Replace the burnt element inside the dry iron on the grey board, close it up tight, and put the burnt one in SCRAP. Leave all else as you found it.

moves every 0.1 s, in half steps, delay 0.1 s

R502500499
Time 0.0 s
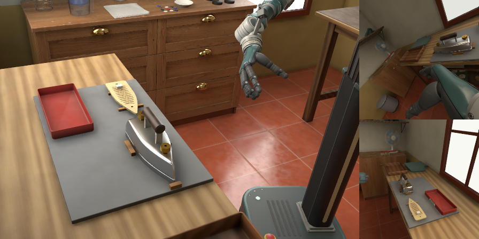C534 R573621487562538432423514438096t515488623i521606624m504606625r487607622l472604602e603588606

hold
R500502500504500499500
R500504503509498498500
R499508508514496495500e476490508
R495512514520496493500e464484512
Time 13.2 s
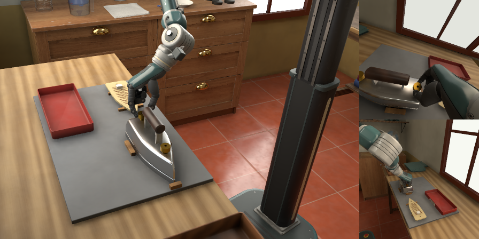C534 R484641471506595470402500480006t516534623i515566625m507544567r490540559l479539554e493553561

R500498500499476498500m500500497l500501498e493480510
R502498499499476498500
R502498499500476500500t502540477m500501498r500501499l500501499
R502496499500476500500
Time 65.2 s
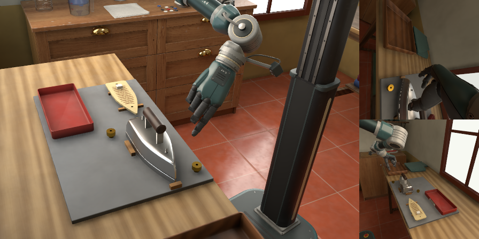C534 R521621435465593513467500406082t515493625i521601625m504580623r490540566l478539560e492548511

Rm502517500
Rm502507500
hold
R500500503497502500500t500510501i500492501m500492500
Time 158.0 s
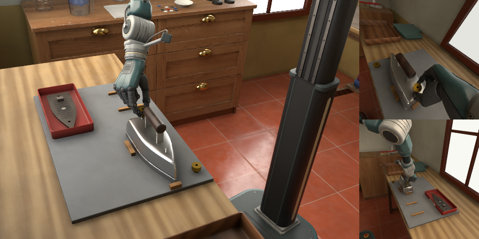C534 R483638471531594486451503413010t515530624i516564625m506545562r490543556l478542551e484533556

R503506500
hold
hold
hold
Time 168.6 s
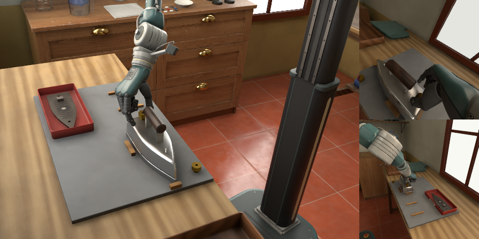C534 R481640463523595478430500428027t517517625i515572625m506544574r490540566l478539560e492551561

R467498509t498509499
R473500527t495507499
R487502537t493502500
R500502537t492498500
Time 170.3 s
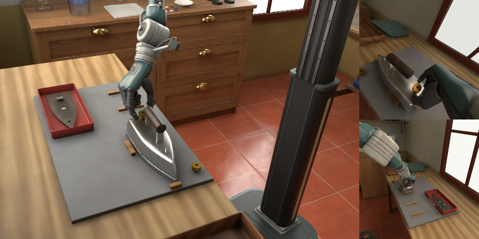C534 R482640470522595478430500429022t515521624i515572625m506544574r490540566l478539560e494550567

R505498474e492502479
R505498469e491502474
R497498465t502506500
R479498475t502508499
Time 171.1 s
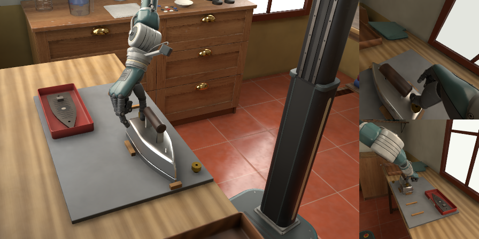C534 R477640463522595478430500429017t521526624i515572625m506544574r490540566l478539560e491549560

R480500527t492498500
R489492513t496495501
R498482504t500495501
Rt502496501
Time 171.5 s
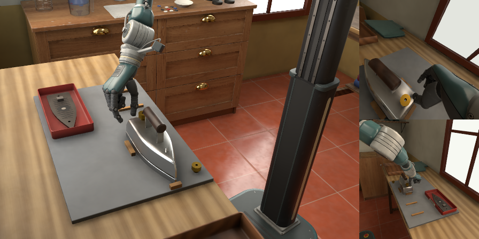C534 R472639467522595478430500429018t513525624i515572625m506544574r490540566l478539560e490546562

R504492499
R504498499
hold
R503498500
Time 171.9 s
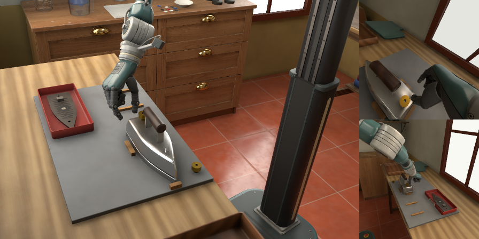C534 R473638467522595478430500429021t515522625i515572625m506544574r490540566l478539560e490545563

R504490499
R504480499
R508464497501500502500
R512452493502498503500
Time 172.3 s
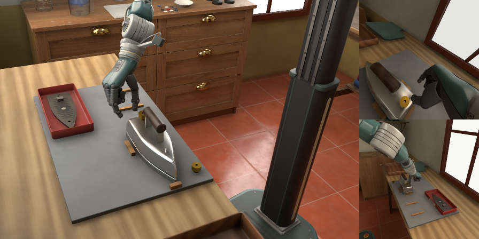C534 R473634467522595478430500429021t515522625i515572625m506544574r490540566l478539560e490543564

R530448483505494511500e490476497
R550454470509488516500e491486487
R574468453515482524500
R589484442519480529500
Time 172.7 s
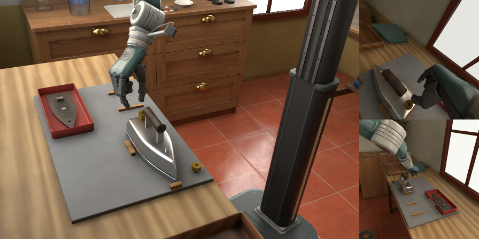C534 R481625462513598486436497423021t515522625i515572625m506544574r490540566l478539560e488541561

R600494437521478532500
R603498434522476533500e497532401
R606500435522476536500e502530384
R604500436520476535500
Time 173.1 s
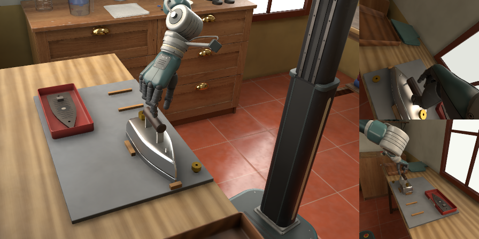C534 R501625449490599501450496413021t515522625i515572625m506544574r490540566l478539560e488548542

R599506439521478532500
R590514446519480529500
R569528459515484524500e534528408
R549544472510488517500e533526434
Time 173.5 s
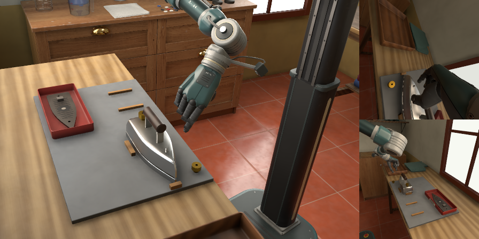C534 R519628438469594511464499407021t515522625i515572625m506544574r490540566l478539560e494555519

R527560483e530530463
R514570492502498503500e528534484
R504568499e524530495
R503558500e520524497
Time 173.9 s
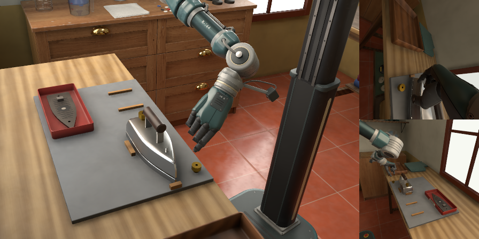C534 R522641436465593513466500406021t515522625i515572625m506544574r490540566l478539560e500562513

R503542500e513518498
R503526500
R503512500
hold
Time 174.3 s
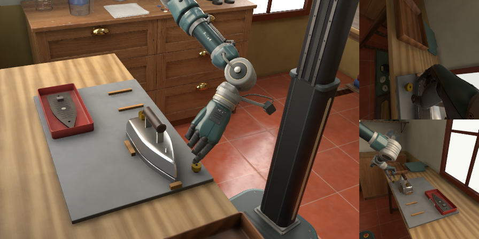C534 R522647436465593512467500406021t515522625i515572625m506544574r490540566l478539560e502565513

hold
R503498498
hold
hold
hold
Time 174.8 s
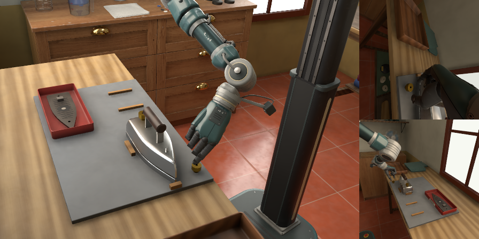C534 R522647436465593512467500406021t515522625i515572625m506544574r490540566l478539560e502565513

R502506499t500501500
R502512499
R500522497
R502528496
R503530498
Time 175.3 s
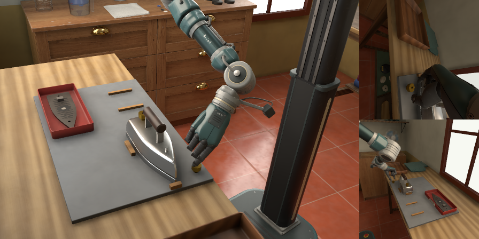C534 R521651435465593512466500406021t515522625i515572625m506544574r490540566l478539560e504567513

R502526499t500504500i500497500
R502518499t500506500i500492500
R503510500t500506500
R502504499t500505500
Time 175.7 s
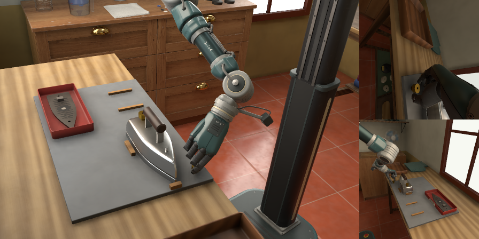C534 R522655435465593512467500406014t515527625i515567626m506544574r490540566l478539560e506569512

Rt500502499
Rt501507498i501493498m500500499r500500499l500500499
R503500500t502513496i502487496m500500497r500500497l501500497
Rt502514496i502486496
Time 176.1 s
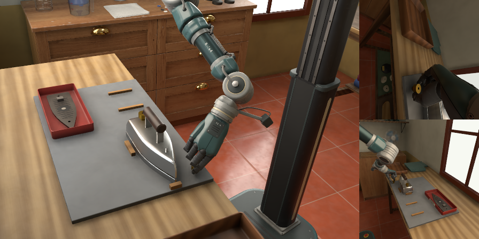C534 R521656435465593512467500406011t515528624i516565625m506544573r490540565l478539559e506569512

R503498500t501514496m500500497r500500497l501501497
R502492499m500500497r500500497l501501497
R502478499t501511497i501489497m500500497e489486498
R502464499t501507498i500493498m500500497r500500497l500500498e483478500
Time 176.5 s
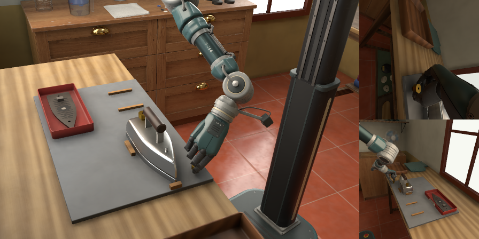C534 R521655435465593512467500406010t515529624i516565625m507544569r490540561l479540555e505568512

R500448500t501505499i500494499m500500497l500500498e477472502
R496436501500498500500t501507499m500500497r500501498l500501498e472468506
R483434500500496500500t501509498i501492498m500500497e467464512
R470442500500494500500t501510497i502490497r500501498l500501499e466462515
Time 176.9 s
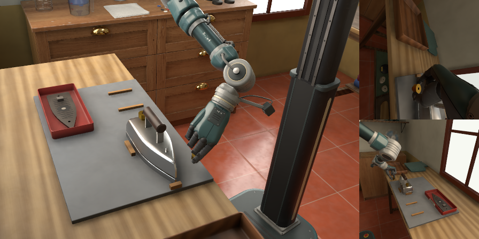C534 R521644435465593512468499405011t515529624i515565626m507544566r490541558l479540553e499561514

R453460500500492500500t501511497i502489497m500501498e465460520
R441474501500490500500t501513496i502488496r499501498l500501499
R441484501500488500500t501514496i502487496
R447488499500490500500r500501499
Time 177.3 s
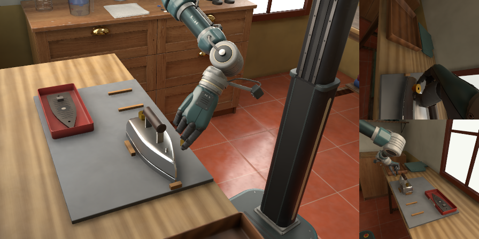C534 R511636435464593510472499404011t515529624i516564625m507545563r490541557l478541552e494555517

R462492498500492500500t501512497i501489497r500502499
R477496499t501507498i501493498
R490498500t501506499i500495499r500501500
Rm500500501r500499501l500500501
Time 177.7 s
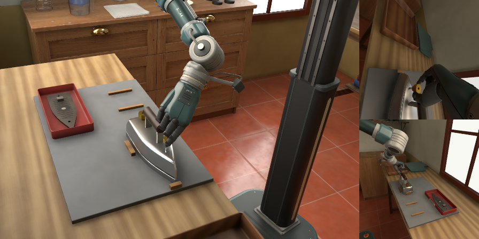C534 R502635435464593508478500402011t515529624i515565625m507545563r490543556l478542551e491551521

R502498499501498502500r500499502
Rm500500502l500499501
R504498499500500500500
hold
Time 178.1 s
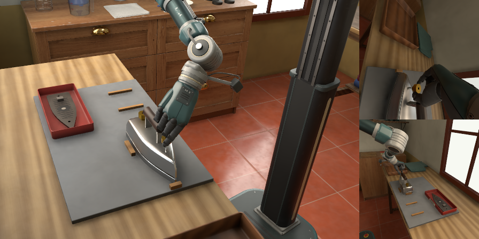C534 R502635435463593508479500402012t515529624i515566625m507545564r490542557l478542552e491551521

hold
R503500500
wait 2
R504504499
R507508500
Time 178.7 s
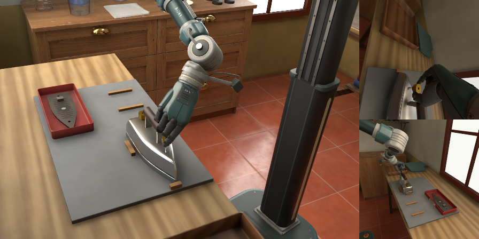C534 R502635435464593508478500402012t515529624i515566625m507545565r490542558l478541552e491551521

R507508500
R504506499
R502504499
R500504497t500505499i501493498
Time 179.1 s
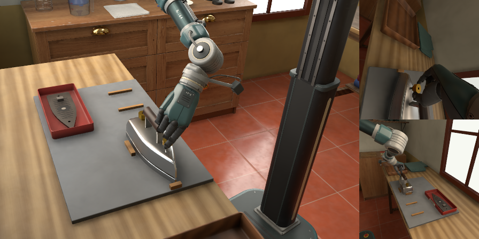C534 R502637435464593508478500402012t515529624i515566626m507545565r490542558l478541552e491552521

R499504498
R499502498
R500502500
hold
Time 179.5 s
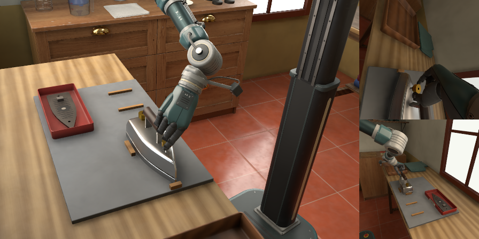C534 R502637435464593508478500402012t515528625i515565625m507545565r490542558l478541552e492553521

R503504500
R504504499e501498494
R504504499e501498494
R504504499e500498497
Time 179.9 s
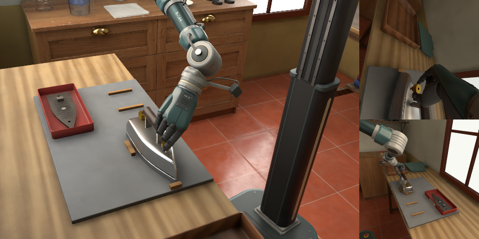C534 R502638435464593508478500402012t515528625i515565625m507545565r490542558l478541552e492553520

hold
R503500500
hold
hold
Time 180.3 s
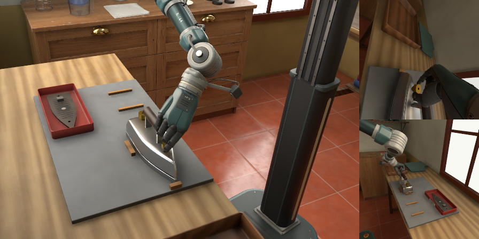C534 R502639435464593508478500402012t515528625i515565625m507545565r490542558l478541552e492553520

R501500502
R502502503
R502504503
R504504502500502500500
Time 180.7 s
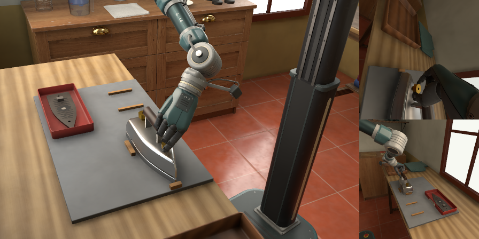C534 R502639435464593508478500402012t515528624i515565625m507545565r490542558l478541552e492553520

R503502500501512502500t499507498i501491498
R503502500501526502500t500508498i502490498m500500499r500500499
R502502499500548500500t501509498i502488497m500500498r500501499l501501499
R500500497500568500500t502510497i502486496r500501498e535536460
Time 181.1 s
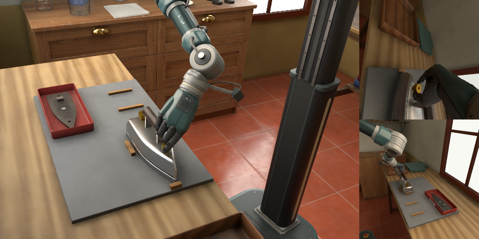C534 R502640435465593512466500406011t514530624i516566625m507545565r490542557l478541552e495557518

R499500496500578500500t502511497i502486496l500501499
R500500497503578500500t502512497i502485496
R500500500503560500500e538524454
R501500502501540502500t502509498i501489497
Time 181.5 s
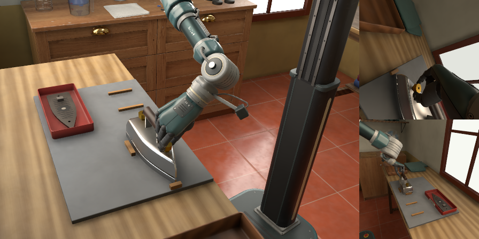C534 R502640434476593528423500436010t514530624i516565625m507545563r490543556l478542551e503564508

Rt500503499i500496499
R504498502t500499500i500501500
R504498502500488500500t500498500
R504498502500470500500t500497500i501501500
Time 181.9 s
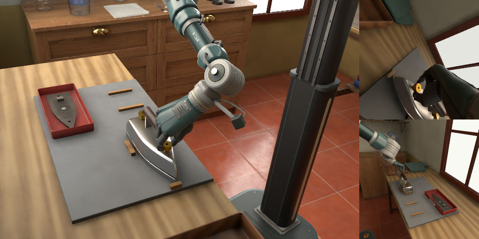C534 R502639435479593531416500445012t514530624i516567626m507545563r490543556l478542551e504564507

R502498503500444500500t500497500i501501500e464474536
R505498504500426500500t500494500i500504499m500500502r500499502l500499501
R505498504500432500500t501494500i499505499m500499505l500500503
R505500504500454500500i499503500m500500506r500498506l500499504
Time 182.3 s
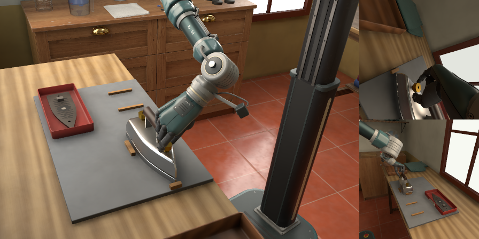C534 R502639435468593521445500416018t514525624i516570625m507545564r490542557l478542552e497559516

R503500500500476500500m500500506r500499504l501498506e484484512
Rm499500505
Ri499500500m499499504r500500502l500500502
Rm500499503l500500502
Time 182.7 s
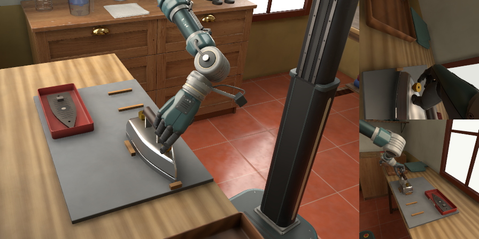C534 R502640435466593515459500409022t515522624i516573625m506544572r490541562l478540558e495557517

R503498500r500500502
Rm500500501r500500502
Rr500500502
hold
R502500496r500499501
R505500479r500499501
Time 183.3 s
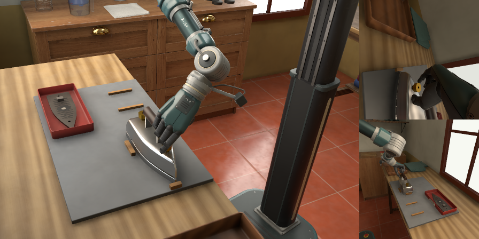C534 R502639435466593515459500409022t515522624i515573625m506543574r490541565l478540559e495557517

R506500464
R504500458
R498500464
R485498473t500505500
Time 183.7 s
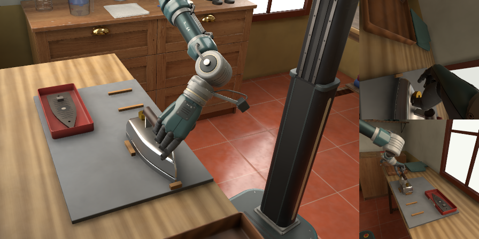C534 R503640428466593516459500409028t516515625i515573625m506543574r490540566l478540559e498558511

R474498482t499508500
R465498493498500501500t497510499
R459500505t493512499e489486508
R462500523t489512499
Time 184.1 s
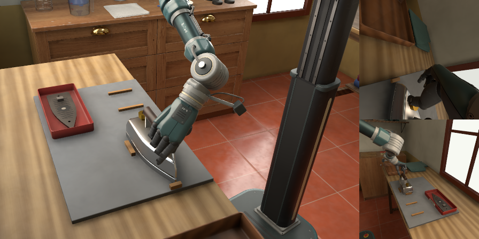C534 R499639425467593515459500409021t525522624i515573625m506543574r490540566l478540559e497556510

R470502537t487505499
R498502541t489497500
R522502533t494493500
R533500515t499493501
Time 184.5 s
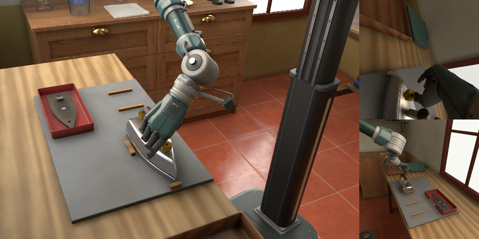C534 R496640432466593515459500409015t509528623i515573625m506543574r490540566l478540559e495556516

R534500502t503493501
R531500487t505495501
R527500480t507497501
R517498473t508500501
